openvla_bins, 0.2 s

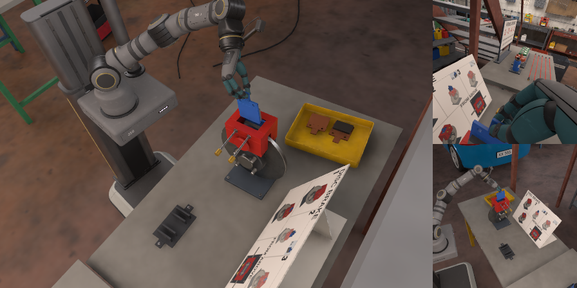R 75 -131 880, 52 77 38, -62 64 -46, 0, tips 13 32 104, 17 45 105, 4 45 105. Base. Camera 993, -12 -62 -77

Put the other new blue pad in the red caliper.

128 130 129 126 125 125 0 128 128 128 128 128 128 128 128 128 128 128 128
